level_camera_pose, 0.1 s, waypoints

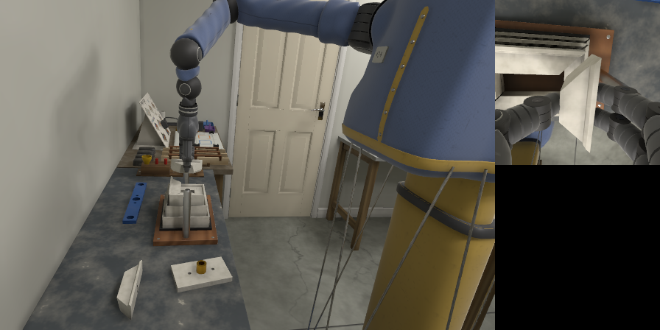R -177 367 1033, -2 99 14, -19 -14 97, 28, tips 0 -26 176, 15 24 178, -15 24 178. Camera 551, 3 33 94, 100 -9 0
R456592508498599514481486597028t500500500i500500500m500500500

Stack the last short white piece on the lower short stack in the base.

R456594508498599514481486597014t500527489i500481493m500480493
